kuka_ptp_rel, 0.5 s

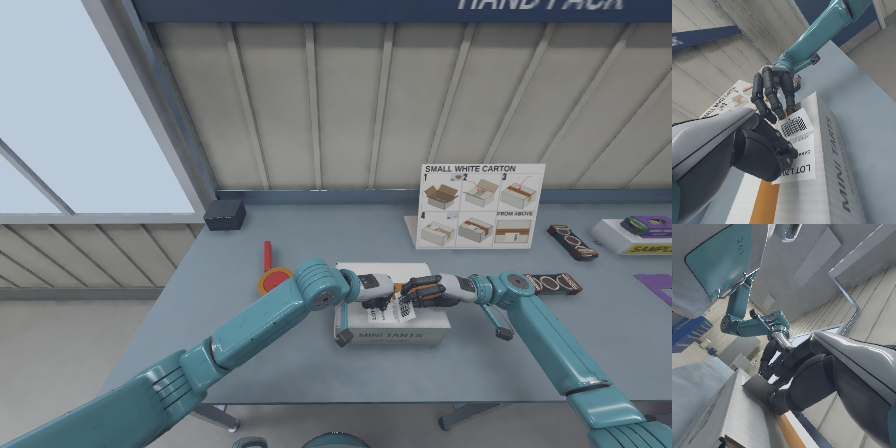R joints 14 32 -10 81 125 -84 -93, 388 -171 145, 3 82 -57, 2 57 82, 22, tips 15 26 125, 22 62 126, 4 64 126. L joints 32 8 -54 104 32 -63 -2, 390 -103 118, 10 -20 -98, -43 87 -22, 0, tips 13 -45 120, 23 -49 125, 3 -50 125. Torso joints 406. Base. Head 0 42. Camera 121 0 620, 74 0 -67, 0 -100 0

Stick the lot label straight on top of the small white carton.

R: PTP_REL {A1 0.32, A2 6.86, A3 5.52, A4 2.08, A5 5.66, A6 -4.30, A7 5.27}
R: GRIP(14.4)
R: SET_thumb({thumb_x -0.1, thumb_y -0.1, thumb_z 1.0})
L: PTP_REL {A1 0.81, A2 -0.55, A3 0.21, A4 0.83, A5 0.04, A6 -1.58, A7 0.80}
